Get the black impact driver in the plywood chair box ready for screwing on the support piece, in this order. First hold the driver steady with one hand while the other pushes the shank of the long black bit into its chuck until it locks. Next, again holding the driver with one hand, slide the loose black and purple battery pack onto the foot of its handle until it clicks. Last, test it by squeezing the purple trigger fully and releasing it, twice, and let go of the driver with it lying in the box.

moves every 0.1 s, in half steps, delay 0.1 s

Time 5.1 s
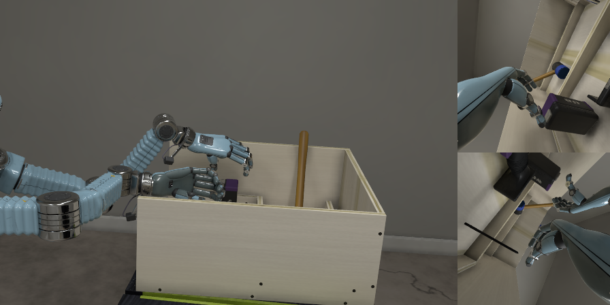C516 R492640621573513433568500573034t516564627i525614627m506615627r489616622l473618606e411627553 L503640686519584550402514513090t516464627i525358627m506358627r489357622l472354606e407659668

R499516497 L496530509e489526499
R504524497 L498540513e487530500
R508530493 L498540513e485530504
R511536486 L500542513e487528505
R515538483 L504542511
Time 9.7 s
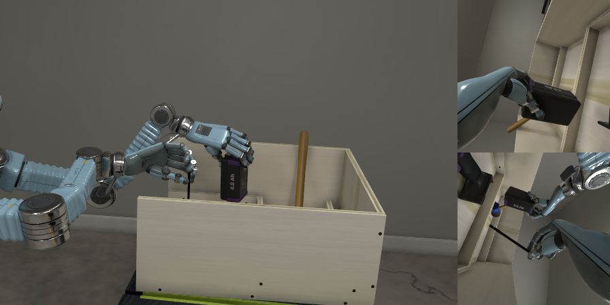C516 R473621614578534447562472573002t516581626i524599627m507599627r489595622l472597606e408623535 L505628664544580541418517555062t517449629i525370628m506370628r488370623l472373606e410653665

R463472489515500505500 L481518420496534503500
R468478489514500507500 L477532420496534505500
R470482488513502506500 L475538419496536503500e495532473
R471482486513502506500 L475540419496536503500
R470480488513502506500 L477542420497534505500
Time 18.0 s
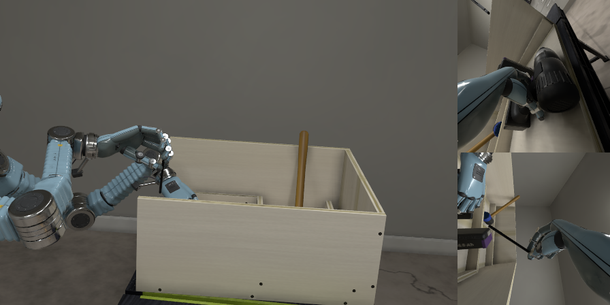C516 R459612609573552456566463566002t516580626i524599627m506599627r489595622l472597606e406620531 L476679661537592515460501592051t517450629i524387627m507379628r488372622l472379606e389679684

R498496499t500505498i500497499r500500501 L498486499
R496492498503500499500 L498468499r500505500
R495486496504500500500 L500448500500500500500i499507499
R493478492509500500500 L500430500496500500500
R491466487513500500500 L499414506486500502500r500505500l500504501
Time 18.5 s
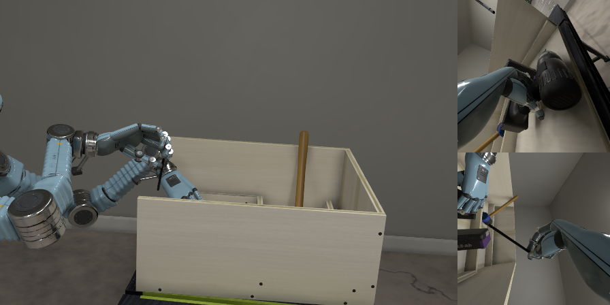C516 R459610608573553458566460564002t516580626i525598627m506599627r489596623l472597606e406619530 L477670661538592514460502592049t518449629i524387628m507380628r488374622l473379605e392674685

R490456484517502502500 L503404512477500502500e530452499
R491446482521502502500 L506402519470502501500e529450496
R494444481522500500500 L509406518469502500500
R504448482523500498500 L510408516467502499500
R516454486524502496500 L511408514466504497500
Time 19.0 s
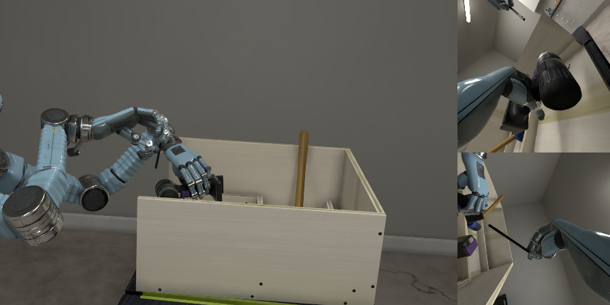C516 R458597604573561469566449555002t516580626i525598627m506599627r489596623l472597606e404617528 L479646664538592489462526589050t518450629i524388628m507380629r488374623l472380605e400660685

R527460491522502495500 L511410510467504495500
R536466495521502497500e502504501 L513414506470504494500
R531478504517502497500e504500511 L509430504476502495500
R515496519511500496500 L504456502486502497500t497489500i500507498l501504501
R503506521 L500478500494500499500
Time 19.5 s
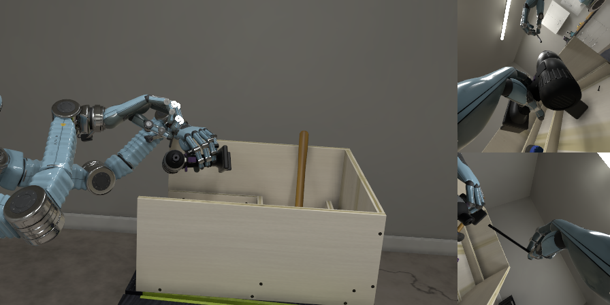C516 R466590605574564478566440545002t516580626i525598627m506599627r489596623l472597606e405617529 L483628665541585467467548581050t518450629i524388628m507380629r488374623l472380605e403650684

R499504511501500498500
hold
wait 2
R496498498
hold
R495496497 L495492497
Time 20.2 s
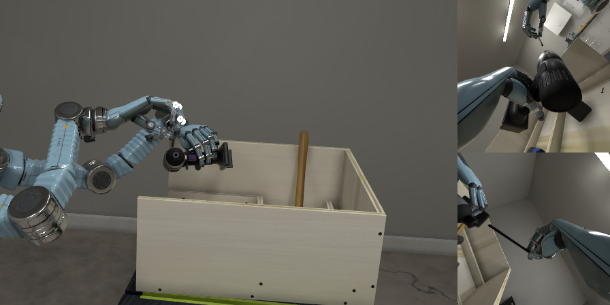C516 R466591607574563479565438544002t516580626i525598627m506599627r489596623l472597606e406618532 L483627665542584466468549581049t516450629i525389628m507381629r488375623l473380605e404649684

L495492496
hold
hold
Rm501498499r500498499
hold
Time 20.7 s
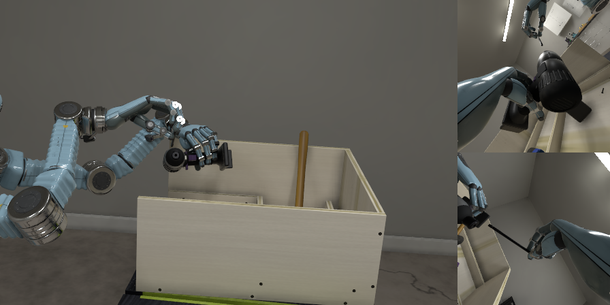C516 R466591607574563479565439544002t516580626i525598627m506599627r489596623l472597606e406618532 L483627664542584466468549581049t516450629i525389628m507381629r488375623l473380605e404650684

R500504504 L496492500495500502500
R505512513 L496490503488500501500
R508516520 L496490503488500501500
R506514519498500499500 L496492503488500501500
R502508510
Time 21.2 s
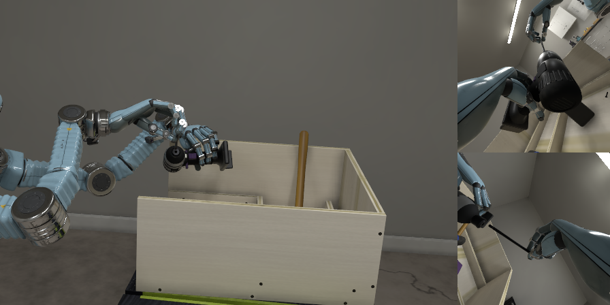C516 R468594610574563478565439544002t516580626i525598627m507599626r489595622l472597606e407620534 L483627665543581459468556577049t516450629i525389628m507381629r488375623l473380605e403652683

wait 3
L496492500
R497498501
R497498501502498501500
R497498505501496503500
R497502510 Lr501505500l500504502
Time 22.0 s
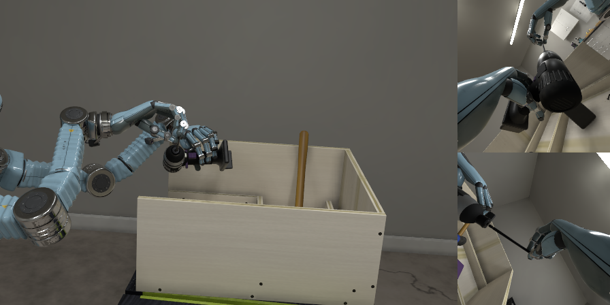C516 R468595611574564479565439545002t516580626i525598627m507599626r489595622l472597606e407620535 L483626665543580458468556576049t516450629i525389628m507381629r488375623l473380605e403652683

R494504513
hold
L496490498
hold
R497500501
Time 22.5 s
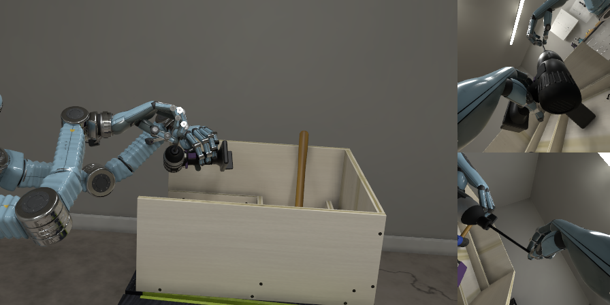C516 R468595613574564479565439545002t516580626i525598627m507599626r489595622l472597606e408621536 L483627665543580458468556576050t515451629i525390628m507381629r489375623l473380606e403652684

R497500501
R497498496
R496496494
R496496494
R498494495t502505499r500499500
R498496495
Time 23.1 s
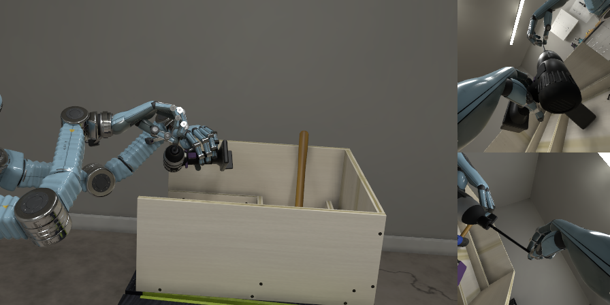C516 R468595612574564480565439546002t516580626i525598627m507599626r489595622l472597606e407621535 L483626664543580458468556576050t515451629i525390628m507381629r489375623l473380606e403652683

R498496495 Lt500488499m499509496
hold
hold
hold
Rt499503499m499500501r500499500
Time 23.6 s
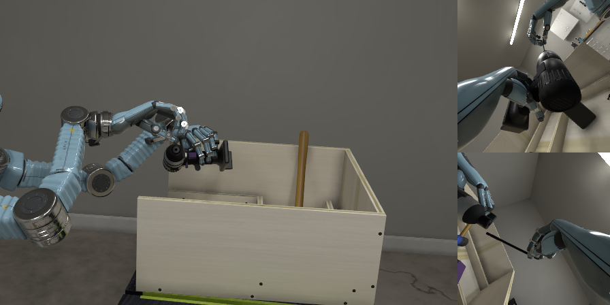C516 R468595612574564480565439546000t517584625i525596626m507597626r489595622l472597606e407621535 L483626664543580458468556576051t516452628i525389628m506381629r489375623l472380606e403652683

hold
Rm500500501
Rt500504499i500497500m500497500r500499500
hold
Ri499496500m500497500
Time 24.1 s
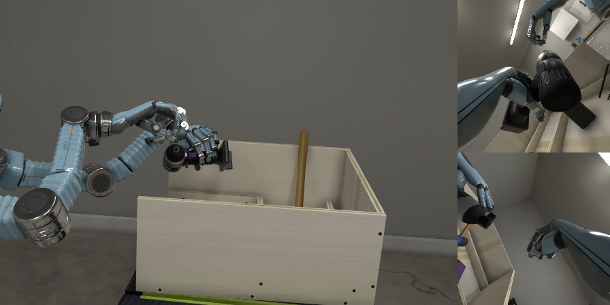C516 R468595612574564480565439545000t516585624i525596626m506597627r489594622l472597606e407621535 L483626664543580458468556576051t516452628i525389628m506381629r489375623l472380606e403652683

Rt500501500i500497500r500501500
Rm500498500r500501500
hold
Rt500501500
Rt500502499
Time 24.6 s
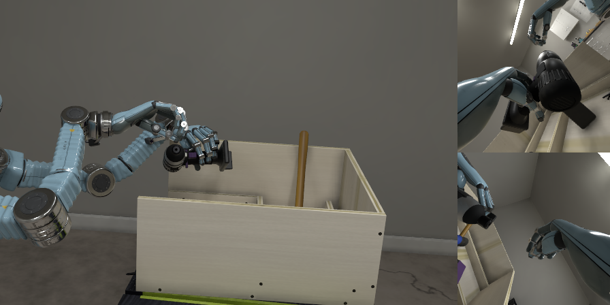C516 R468595612574564480565439546000t516584625i525595627m506595627r489594622l472597606e407621535 L483626664543580458468556576051t516452628i525389628m506381629r489375623l472380606e403652683

L497492501
Rt500498500i500502500m500503500r500504500l500504500 L509488504500496504500
Rt500490502i501509500m500508500r500511500l500511500 L522484509502490510500
Rt500486502i500512500m500512500r500511500l499515500 L534478512502484514500
Ri499513500m500512500r500511500l500512500 L539476512502482514500
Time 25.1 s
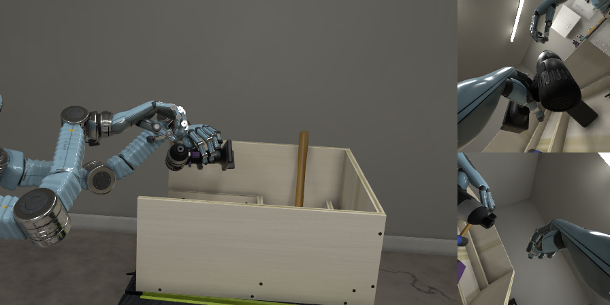C516 R468595612574564480565439545004t516579626i526600627m506600627r489601623l472604606e407621535 L487625666541583461462554575051t516452628i525389628m506381629r489375623l472380606e404646684

Rt500493500m500508500r500508500 L532480511503484512500
Rt500496500r500505500 L522484509503488508500
Rt500497499 L509488504
Rt499492500 L499488502499496502500
Rt500497500
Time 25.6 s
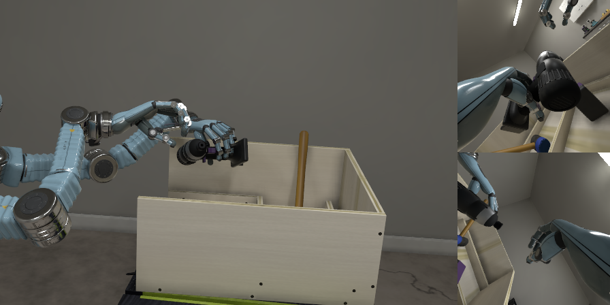C516 R469595612574564480565439545024t516569627i525610627m506610627r489610623l472613606e407621535 L494623668538586467451549572051t516452628i525389628m506381629r489375623l472380606e405640684

Rt501502499
Rt501505498
hold
R496504505501498503500e500498500
R493518519503496508500e500492504
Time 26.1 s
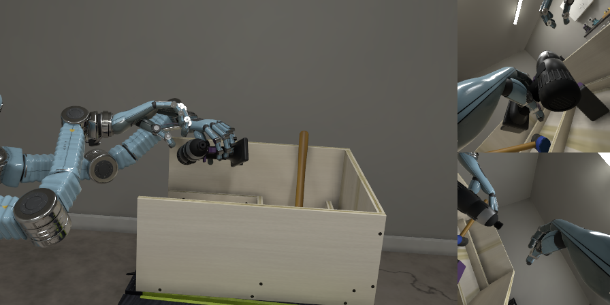C516 R469595612574564480565439545025t516568627i525610627m506610627r489610623l472613606e407621535 L494623668539586468450549571051t516452628i525389628m506381629r489375623l472380606e405641684

R491538536507494517500e501486512
R485560553513492528500e502480523 L496492500
R478582563515494538500e502474528
R468600565517498548500e501470534
R459616560518506555500e499464538
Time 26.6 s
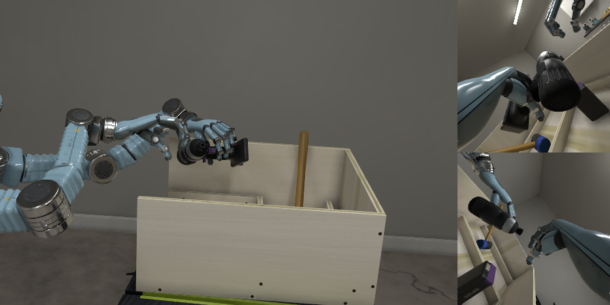C516 R464613626555583491577453544025t516569627i524610627m506610627r489610623l472613606e408615541 L494623668539586468450549571051t516452628i525389628m506381629r489375623l472380606e405641684

R454626549518516560500e496456545
R448630533518528564500e493454546 Lt500488500m500510496r499504501l501504501
R446628511516542563500e489450546
R446620487514558558500e485448548
R448606466510572552500e482448551 Le501494498
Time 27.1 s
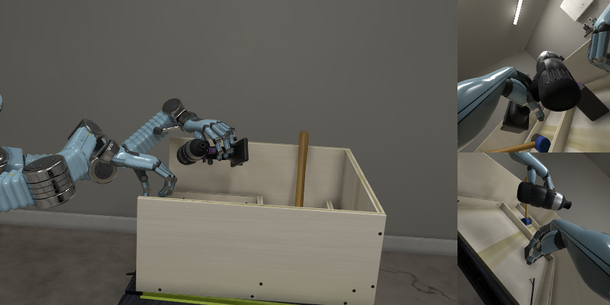C516 R451646635505600499598495520025t516569627i525610627m506610627r489610623l472613606e406605551 L494623669539586468450549571050t517452628i525389628m507381629r488375623l472381607e405641684

R453588446507584541500e477448551
R459566433503594530500e473448551
R464546427502598519500e471452550
R471528423500600509500e471458541
R475508428498596499500e470460539
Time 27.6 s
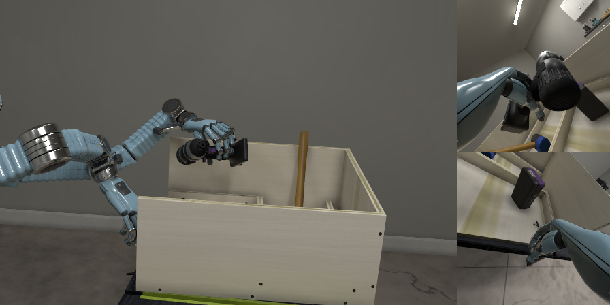C516 R438669622477596519577529444025t516569627i524610627m506610627r489610623l472613606e400592565 L494624668538586468450549571050t517452628i525389628m507381629r488375623l472381607e405641684

R476496435495590491500e469464541
R481488444495580488500e470468534
R484484455495570487500e475476528
R488484465497556488500e480482523
R490486475498542490500e483486516
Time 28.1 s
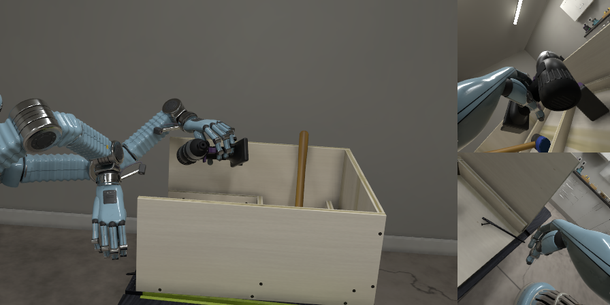C516 R434669604507596526508525404025t516569627i524610627m506610627r489610623l472613606e391581574 L494623668539586467450549571050t517452628i525389628m507381629r488375623l472381607e406641684

R492490485499526493500e490492511
R495494493497512496500
hold
hold
hold
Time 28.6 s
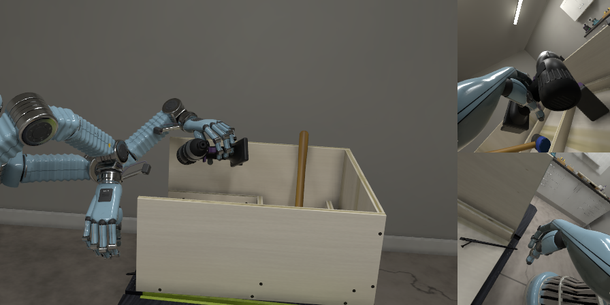C516 R433667602516596523492524403025t516569627i524610627m506610627r489610623l472613606e390580576 L494623669539586467450549571050t517452628i525389628m507381629r488375623l472381607e406641684

hold
R510516489
R524534483
R529542481
R526542484
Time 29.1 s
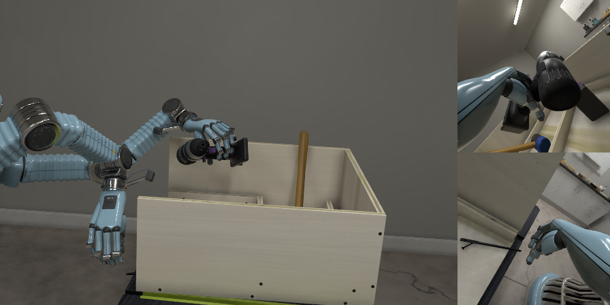C516 R437672599515596522493524403025t516569627i524610627m506610627r489610623l472613606e392583576 L494623668539586468450549571050t517452628i525389628m507381629r488375623l472381607e406641684

R517536488
R510528494 Lt498488500i499506498l502503501
R502518496
R498508499
R498502504
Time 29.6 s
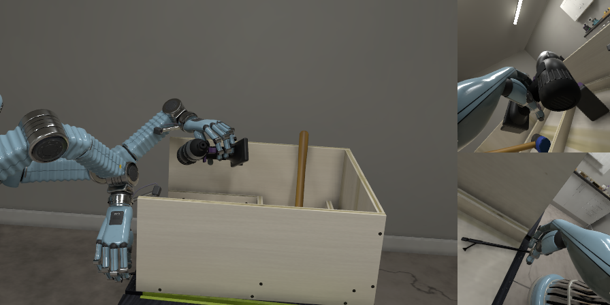C516 R441681597515596522493524403025t516569627i524610627m506610627r489610623l472613606e397589576 L494623668539586468450549571050t517451629i524389628m507381629r488375623l473381607e406641684

R498500508
R497498514
R497498516
R497498516
R498498517
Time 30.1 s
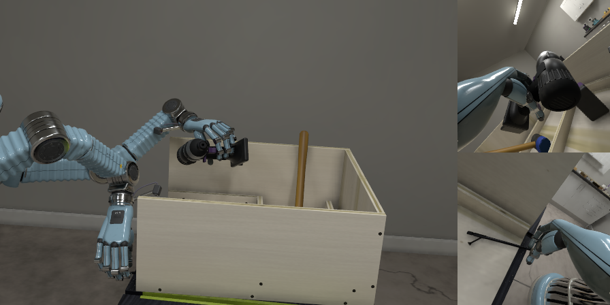C516 R441681601515596522493524403025t516569627i524610627m506610627r489610623l472613606e397591578 L494623668539586468450549571050t517451629i524389628m507381629r488375623l473381607e406641684

R498498517
R498498517
R498498517e494502517
R498498517
R499496515
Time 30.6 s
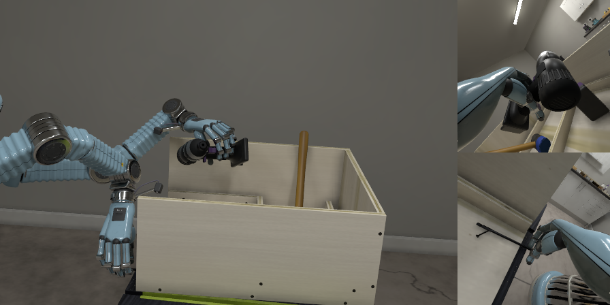C516 R441681606515596522493524403025t516569627i525610627m506610627r489610623l472613606e396593583 L494623668539586468450549571050t517451629i524389628m507381629r488375623l473381607e405641684

R498498513
R498498508
R498498504
R500498496
R502500487
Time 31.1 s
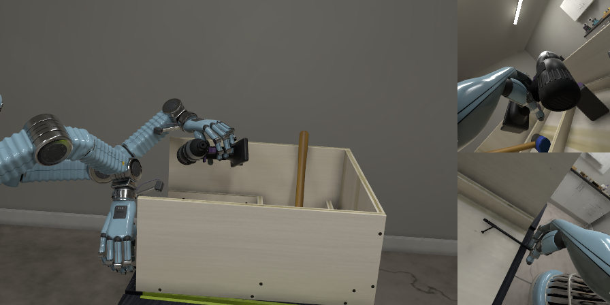C516 R441681608515596522493524403025t516569627i524610627m506610627r489610623l472613606e396594584 L494623669539586467450549571050t517451629i524389628m507381629r488375623l473381607e405641684

R507500486
R511500492501498498500
R509500495
R505500498500498500500
R501498498
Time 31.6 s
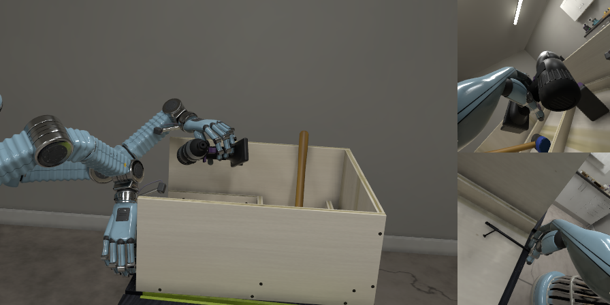C516 R444681606516596523494524403025t516569627i524610627m506610627r489610623l472613606e397594583 L494623668539586467450549571050t517451629i524389628m507381629r488375623l473381607e405641684

hold
hold
R501498498501502503500t500503501i500495500m500496500r500496500l500496500
R504498497502504505500t500504501i501500500m500499500
R502498496500506504500i500499500m500499500r500496500
R501498498500504504500t500501499i500498500m500498500
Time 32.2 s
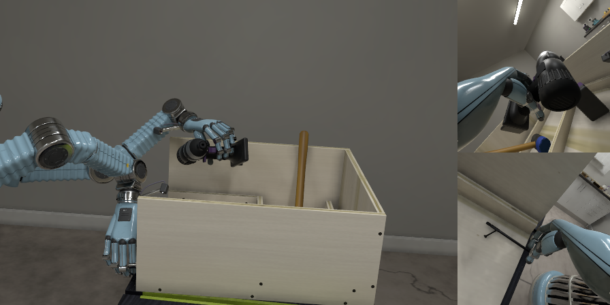C516 R445681606513596523491524403019t516572628i525608627m506608627r489607623l472610606e398596583 L494623668539586467450549571050t517451629i524389628m507381629r488375623l473381607e405641684

R500498500501502503500t500499500i500498500m500499500
Rt500498501i500497500m500498500
Rt500501500i500500501
Ri500499500
Rt500499499m500499500
